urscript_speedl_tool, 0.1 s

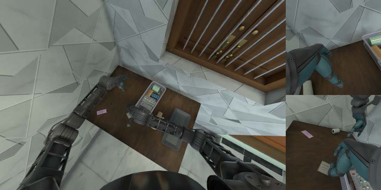R -106 753 148, -16 98 -10, -51 0 86, 16, tips 17 25 106, 17 68 107, 6 43 74, -10 40 66. L -149 725 380, 19 98 -6, -27 -1 -96, 67, tips 15 9 124, 15 -103 125, 6 -43 74, -10 -40 66. Base. Head -6 69. Camera 1605, 0 93 36, 100 0 0

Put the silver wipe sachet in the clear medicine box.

speedl(in_tool([-0.017, 0.000, 0.111, 0.00, 0.00, 0.00]), a=5) # right
rq_move(214) # right
set_thumb([0.000, 0.000, 0.000]) # right
set_index([0.000, 0.000, 0.000]) # right
set_middle([0.000, 0.000, 0.000]) # right
set_ring([0.000, 0.000, 0.000]) # right
speedl(in_tool([-0.268, 0.007, -0.049, 0.08, 0.00, -0.46]), a=5) # left
rq_move(76) # left
set_thumb([0.000, 0.000, 0.000]) # left
set_index([0.000, 0.000, 0.000]) # left
set_middle([0.000, 0.000, 0.000]) # left
set_ring([0.000, 0.000, 0.000]) # left
set_base([0.000, 0.000, 0.00])
set_head([0.00, 0.00])
